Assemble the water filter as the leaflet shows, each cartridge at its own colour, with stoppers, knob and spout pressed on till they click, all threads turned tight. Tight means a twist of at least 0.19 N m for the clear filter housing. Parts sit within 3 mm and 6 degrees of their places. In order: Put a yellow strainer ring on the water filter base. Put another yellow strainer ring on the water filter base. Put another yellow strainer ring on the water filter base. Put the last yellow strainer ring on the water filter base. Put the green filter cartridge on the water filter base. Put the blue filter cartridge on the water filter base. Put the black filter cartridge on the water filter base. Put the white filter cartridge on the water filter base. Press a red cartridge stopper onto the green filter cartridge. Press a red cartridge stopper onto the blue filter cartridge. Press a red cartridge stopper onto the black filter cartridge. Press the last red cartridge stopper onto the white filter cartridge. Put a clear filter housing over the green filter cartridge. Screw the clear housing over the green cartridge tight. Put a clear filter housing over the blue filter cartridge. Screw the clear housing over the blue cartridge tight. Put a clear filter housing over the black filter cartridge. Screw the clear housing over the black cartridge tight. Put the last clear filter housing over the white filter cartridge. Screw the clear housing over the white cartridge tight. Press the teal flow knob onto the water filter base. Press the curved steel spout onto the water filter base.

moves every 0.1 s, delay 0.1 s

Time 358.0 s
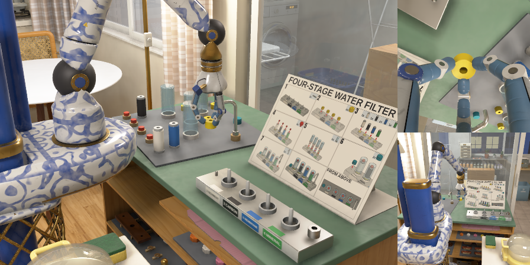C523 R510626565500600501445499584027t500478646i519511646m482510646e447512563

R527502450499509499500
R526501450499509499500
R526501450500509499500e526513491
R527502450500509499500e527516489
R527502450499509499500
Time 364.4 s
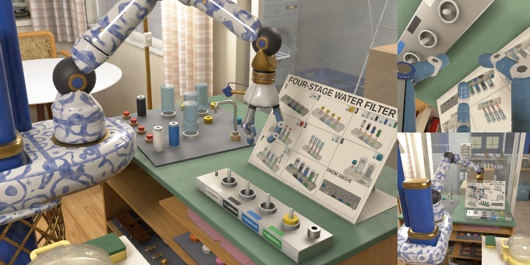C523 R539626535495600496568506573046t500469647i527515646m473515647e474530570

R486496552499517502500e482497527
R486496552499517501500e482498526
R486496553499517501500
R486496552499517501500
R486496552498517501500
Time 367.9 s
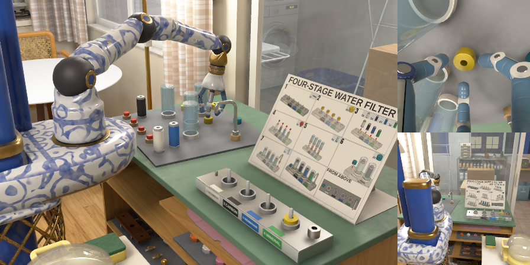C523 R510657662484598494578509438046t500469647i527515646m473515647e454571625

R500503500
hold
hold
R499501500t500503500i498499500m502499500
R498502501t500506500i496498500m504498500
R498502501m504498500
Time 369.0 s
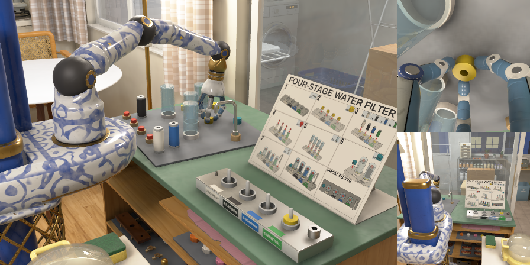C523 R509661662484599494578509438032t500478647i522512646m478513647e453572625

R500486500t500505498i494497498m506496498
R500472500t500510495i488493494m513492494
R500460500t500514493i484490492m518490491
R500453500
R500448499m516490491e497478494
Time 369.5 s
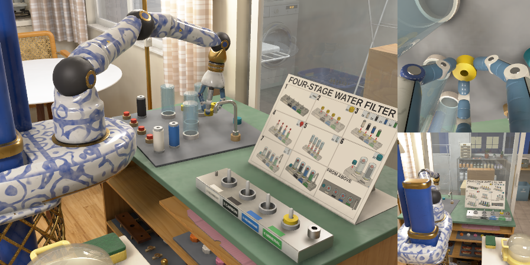C523 R509650662484599494578509438028t500481646i520512646m480512646e452566624

R500446498m515490492e498480494
R501447495
R502449488499503500500
R504459478499509499500
R505470471498515499500
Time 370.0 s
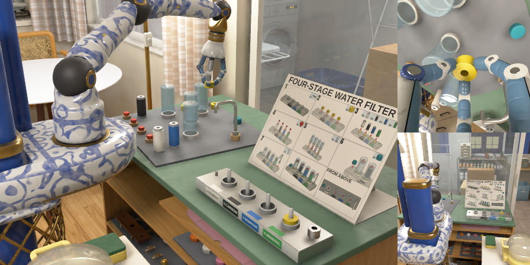C523 R510622660485599494577508437027t500481646i520512646m481512646e450554620

R507482466498518498500
R508491462498519497500
R508498459498518497500e489486495
R508502459498518498500
R508505460499519498500
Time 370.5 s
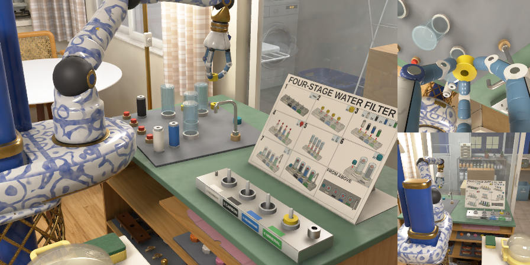C523 R513614641487599497554504416027t500481646i520512646m481512646e445542615

R508505459499519497500m514489492
R508505459498518497500
R509505459498518498500
R509505459499519498500e502497497
R508505462500517498500
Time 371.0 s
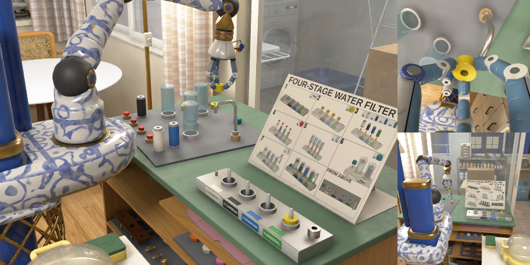C523 R517616620491600499522501403027t500481646i520512646m481512646e444537612

R504503477499511499500
hold
R500500499
hold
R501500497500501500500
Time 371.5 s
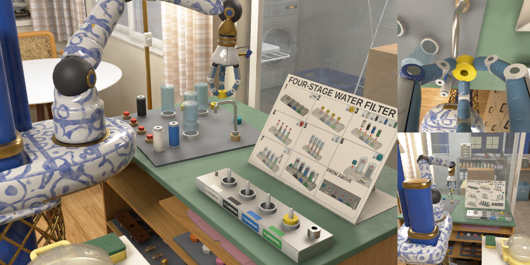C523 R519618609492600500505501400027t500481646i520512646m481512646e445536611

R503502484500507499500
R506504468500514498500
R508505460500518498500
R509505459500519498500
R509505460500519498500e513502495
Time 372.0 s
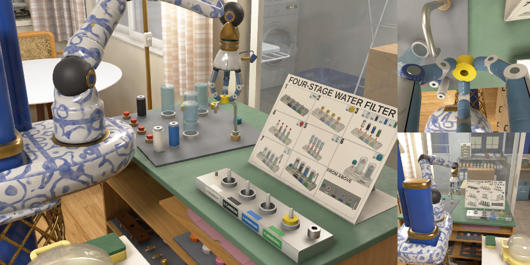C523 R521619598494600502488501401027t500480646i520512646m481512646e447535609

R508505459501519499500e514503495
R508505459501519499500
R509505459500519499500
R509505459500518499500
R508505460501518499500
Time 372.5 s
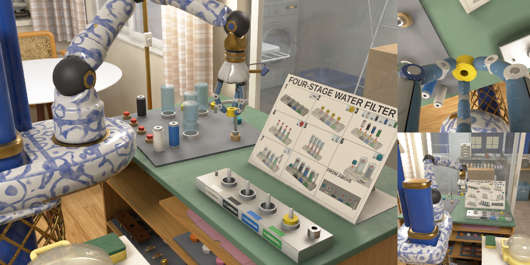C523 R525622576498600505455503411027t500480646i520512646m481512646e455536605

R508505460501519498500
R508505459501519499500e521507488
R508505459501519499500e523509487
R508505459501518499500
R508505460501518499500
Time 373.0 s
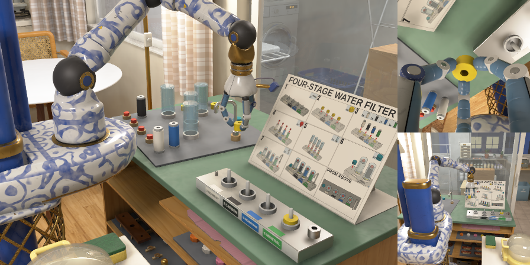C523 R529625554501600507427506432027t500480646i520512646m481512646e467539597

R508505460502519499500
R508506459502519500500
R508505459502519500500
R509505459502519499500e522512476
R508505459502518499500e521513475
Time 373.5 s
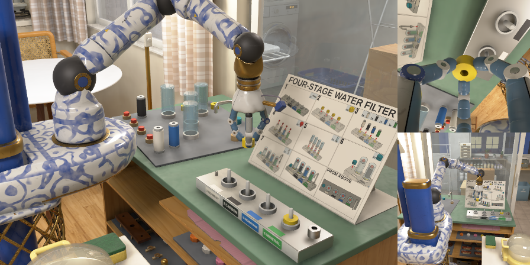C523 R533628533504599510408508461027t500480646i520512646m481512646e479543585

R508506459502518500500e520512473
R508506460502519500500e519512471
R508506460503519500500e517512469
R508508460503518499500e516514468
R508511461502517499500
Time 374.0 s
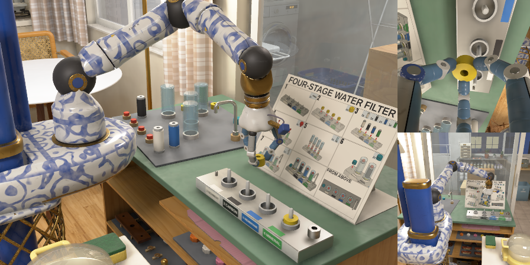C523 R537631511508599512401509495027t500480646i520512646m481512646e489550569

R507514466502515500500
R504517477501509500500
R502519488
R501513496
hold
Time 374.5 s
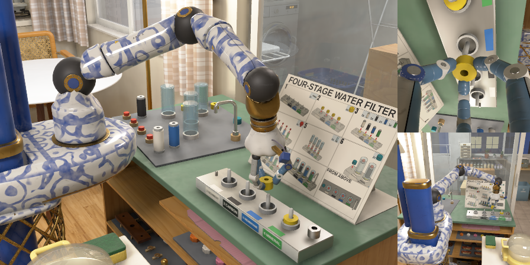C523 R540639496510598514402508516027t500480646i520512646m481512646e495557556

Rt500512495i485490492m514489493
hold
R500500501
R502503501499500501500
R504506502497500502500
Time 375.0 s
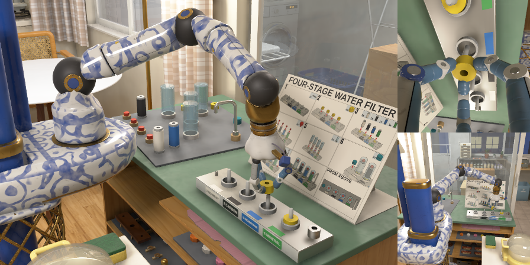C523 R540641496511599513402509515027t500480646i519511646m480511646e495558556

R504509501
R501512500
R499517499
R500520500e504512500
R500518500e504512500
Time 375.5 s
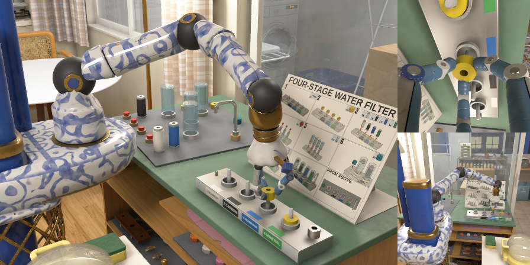C523 R541646496509599511401507515027t500480647i519511646m480511646e496561557

R500514500
R499508500
hold
Ri487490492
hold
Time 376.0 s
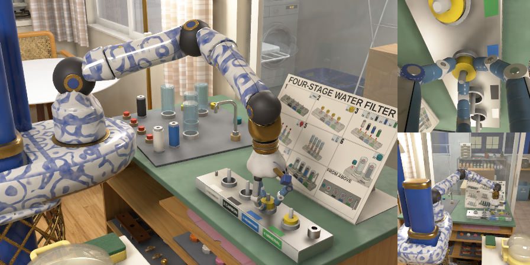C523 R541653496509599511401508515027t500480647i519511645m480511646e498565557

Rt500510496i490492495m511493495
Rt500503499i496498499m504497499
Rt500499500i500501500m499500500
Rt500499500i501501500m499501500
Rt500499499i502501500m499501499
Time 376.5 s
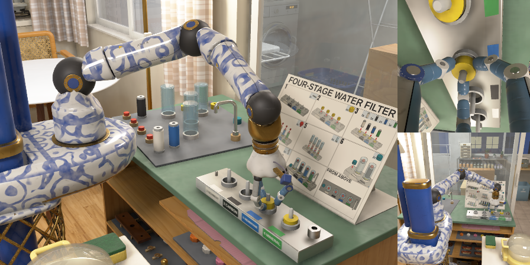C523 R541653496509599511401508515029t500478647i520511646m479511647e498565557

Rt500498499i502501500m498501499
Rt500493500i506503501m495503500
Rt500491500i509505501m494504500
Rt500494500i511506501m496503500
Ri504503501
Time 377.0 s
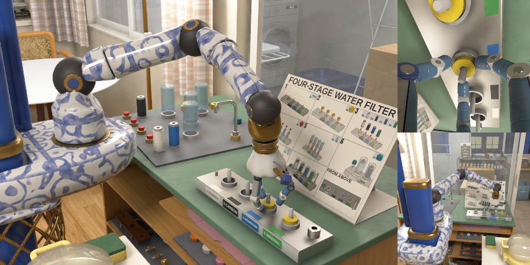C523 R541653496509599511401508515038t500473647i523513646m476513646e498565557

Ri499500500
hold
Rm500500501
R500497500i499499500
R500493501500498500500
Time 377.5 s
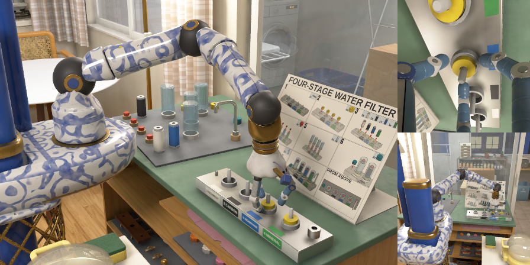C523 R541653496509599511401508515047t500469647i528516646m473515646e498565557

R500482502499489499500
R500471504498478498500
R499462512496468497500
R498458522496461496500e486473520
R497463536496457497500e482472528
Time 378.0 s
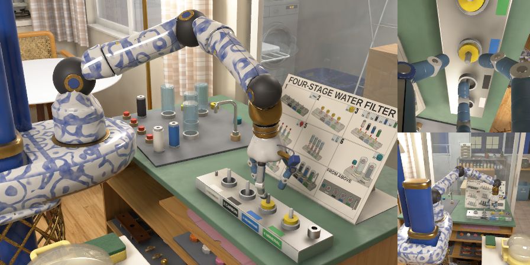C523 R541641499509599510402510486046t500469646i527516646m473515647e494557559

R496472547495456497500e478472533
R495483554496456497500e476475535
R495490557496455497500e475480534
R496494557496455498500
R495495557496455498500
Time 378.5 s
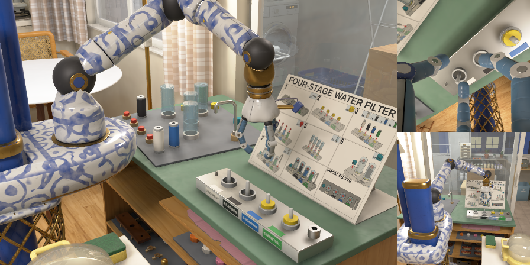C523 R540628523508599508443511419046t500469646i527516646m473515647e483543577

R495495557496455498500
R495496557497455498500e474486522
R495496557497455498500e476489519
R495495557497456498500e476489516
R495495556497456498500e478490513
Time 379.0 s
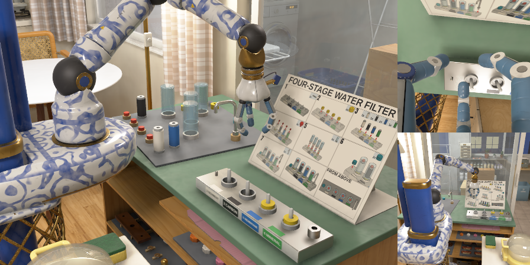C523 R538626553506600506523505403046t500469646i527516646m473515647e469535590

R495495556497455499500e480492511
R495496557497455499500e483494509
R495496557498456499500e485496508
R495495556498456499500e488498508
R495495556498455499500e491500508
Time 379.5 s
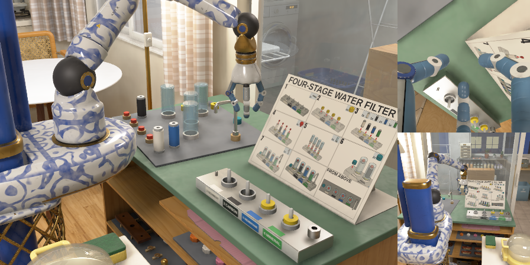C523 R536624581504600504583499444046t500469646i527516646m473515647e458531596

R495495557498455499500e493501508
R495496557499455499500e496504508
R495496556499455499500
R495495556499456500500
R495495556499456500500
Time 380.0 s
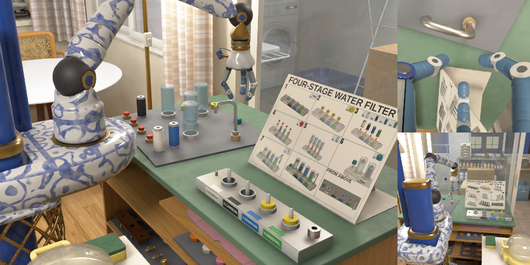C523 R533621614503600503595496532046t500469646i527516646m473515647e455533601

R496496557499455500500
R496496557499455500500
R495497555500456500500
R495499550500460500500e511526514
R496502544500465500500e512530514
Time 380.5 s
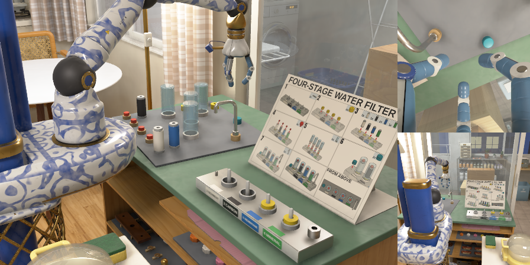C523 R531619644501600501540499591046t500469646i527516646m473515647e460542606

R498508535500471500500
R499512523501478500500
R499508511501488500500
R500503503501496500500
R500500500
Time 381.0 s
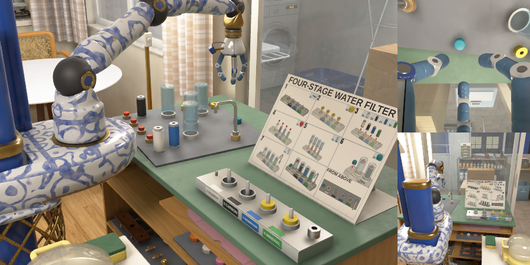C523 R530622660500600500494500600046t500469646i527515646m473515647e465555611

hold
hold
B500505500
B500515500
B500526500
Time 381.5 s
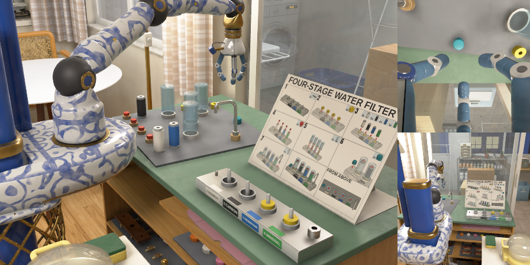C523 R530622660500600501494499600046t500469646i527515646m473515647e465554611

B500535500
B500542500
B500546499
B500548499
B500547500
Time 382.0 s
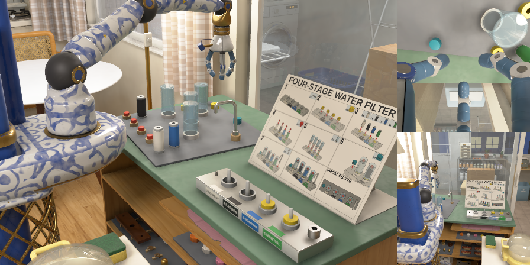C523 R519622676500600501494500600046t500469646i527515646m473515647e454554627

B500543500
B500536500
B500527500
B500517500
hold
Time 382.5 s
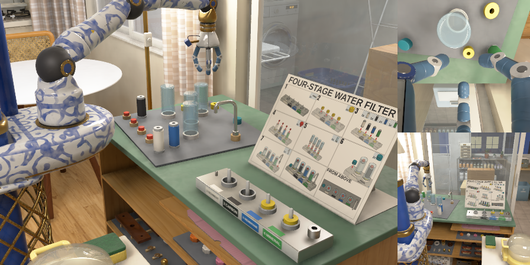C523 R508622693500600500494500600046t500469646i527515646m473515647e443554644

hold
hold
hold
R504506505501504498500
R509511510502508496500
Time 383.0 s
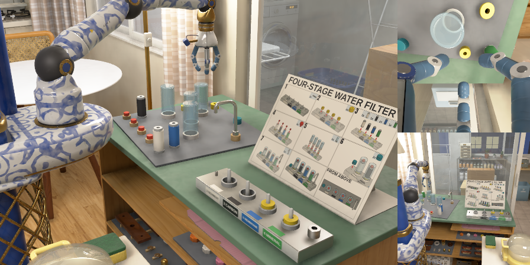C523 R507622695500600500494500600046t500469646i527515646m473515647e442554646

R510515513502510495500
R510514513503510494500
R509513512503509494500
R508510510503507496500
R505505506502504498500
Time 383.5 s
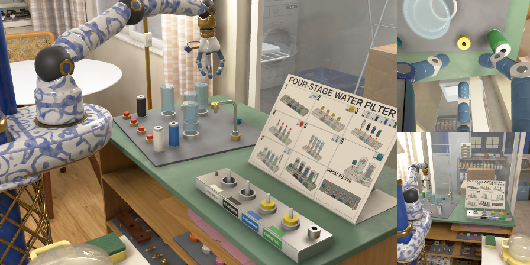C523 R512629701509600503510496599046t500469646i527515646m473515647e443560648

hold
R500500500
hold
hold
hold
